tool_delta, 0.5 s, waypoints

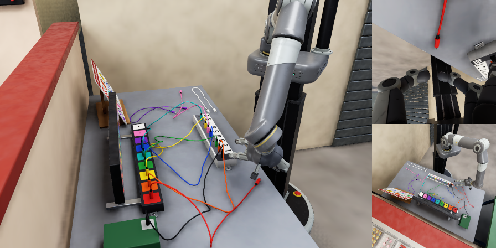R 281 658 900, 25 78 57, -84 -12 53, 15, tips 0 -20 157, 30 124 157, 0 18 160, -30 125 157. Base. Camera 1535, -1 48 88, 100 1 0

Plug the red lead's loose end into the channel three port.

R512498514500501500501t500500500i500500500m500500500r500500500 B500500500
